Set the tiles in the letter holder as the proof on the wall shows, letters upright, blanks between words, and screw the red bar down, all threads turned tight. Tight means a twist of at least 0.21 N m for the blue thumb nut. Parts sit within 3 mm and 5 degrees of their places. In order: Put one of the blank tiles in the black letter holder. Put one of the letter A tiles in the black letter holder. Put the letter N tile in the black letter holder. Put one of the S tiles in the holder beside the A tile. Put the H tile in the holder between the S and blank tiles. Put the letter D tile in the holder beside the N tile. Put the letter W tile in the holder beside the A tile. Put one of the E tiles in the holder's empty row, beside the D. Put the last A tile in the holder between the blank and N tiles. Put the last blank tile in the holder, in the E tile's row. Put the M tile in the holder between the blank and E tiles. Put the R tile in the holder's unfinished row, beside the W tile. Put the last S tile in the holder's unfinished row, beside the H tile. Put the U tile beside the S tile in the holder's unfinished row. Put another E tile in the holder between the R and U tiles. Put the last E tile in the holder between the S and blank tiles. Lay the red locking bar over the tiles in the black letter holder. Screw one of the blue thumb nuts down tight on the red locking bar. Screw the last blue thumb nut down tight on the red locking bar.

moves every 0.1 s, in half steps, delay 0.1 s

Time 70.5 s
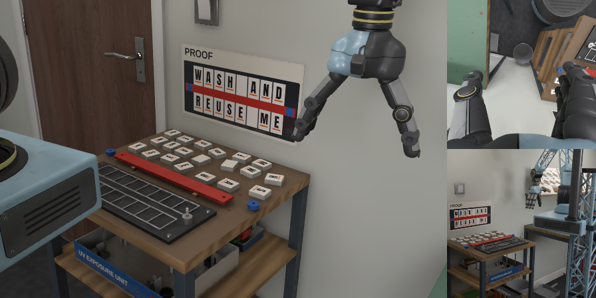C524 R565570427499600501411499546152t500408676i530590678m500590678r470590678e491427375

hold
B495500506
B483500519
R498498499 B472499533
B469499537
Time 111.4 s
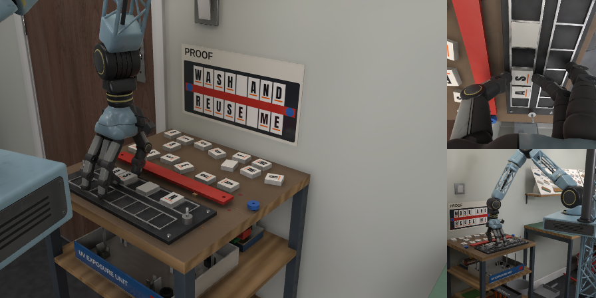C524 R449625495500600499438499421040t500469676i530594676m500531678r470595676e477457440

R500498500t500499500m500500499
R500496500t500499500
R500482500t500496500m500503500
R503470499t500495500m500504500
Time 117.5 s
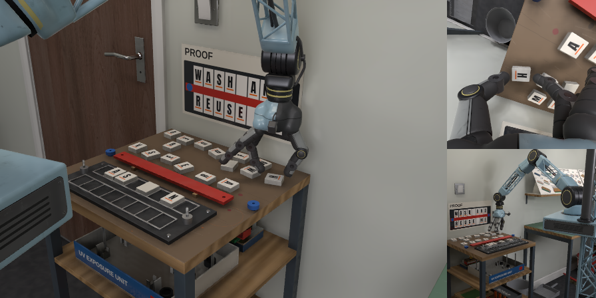C524 R541623502500600500404500529047t500464676i530625657m500534678r470624657e508473425

hold
R502504501
R502510501500502500500
R502520501
R500528500
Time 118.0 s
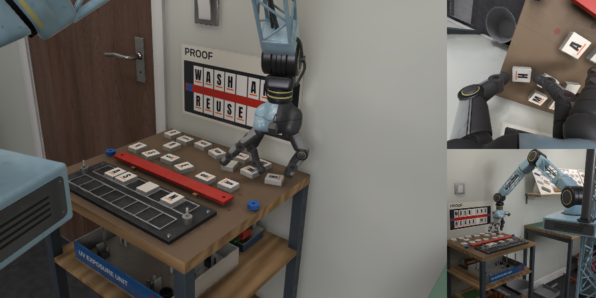C524 R541624502500600500405500530047t500464676i530625657m500534678r470624657e509474425

R501524498
R500514500
R500504500
hold
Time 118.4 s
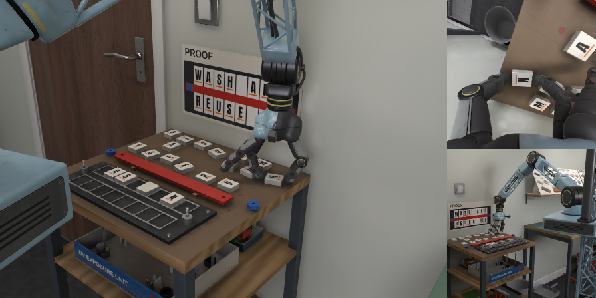C524 R541628502500600500405500530047t500464676i530625657m500534678r470624657e509476426

hold
R500502500t500503500m500497500
Rt500505500m500495500
Rt500505500
Rt500504500m500495500
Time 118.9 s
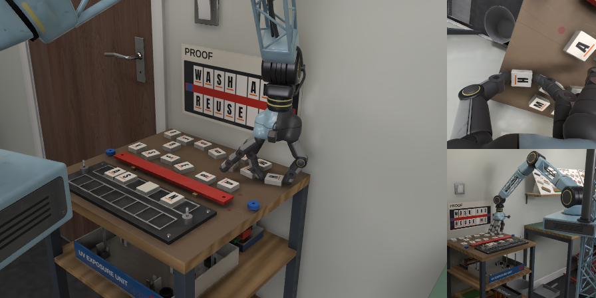C524 R541628502499600500405499530042t500467676i530625657m500532678r470624657e509476426

Rt500504499i500498502m500492498r500499501
R501498498t500509497i500493506m500484495r500495504
R501484498t500514496i500493506m500478493r500492507
R498468499i500492506r500492506
R490462498500508500500t500515496i500492506m500479494r500492506
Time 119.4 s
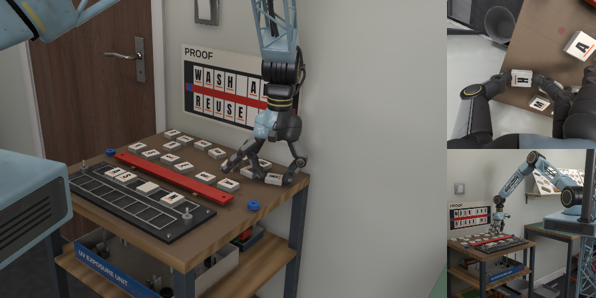C524 R541626502500600500405500530038t500468676i530618662m500530677r470619662e509474425

R477470497500518500500i500492506r500492506
R453476494500534500500i500492505r500492505
R427480488500552500500i500492505r500492505
R403482485500566500500i500492505r500494504
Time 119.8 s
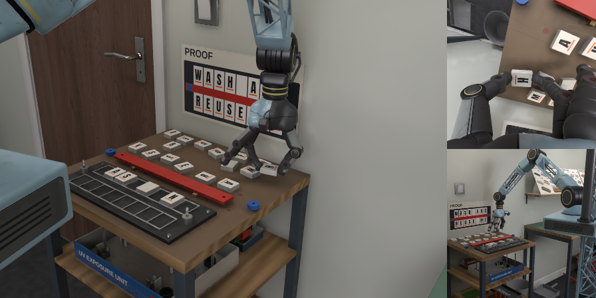C524 R534620501500600500412500547038t500469676i530608669m500530677r470608670e501465427

R385486482500574500500i500492505r500493504
R374490480500578500500t500514496i500493504r500495503
R369490478500580500500
R371494478500580500500
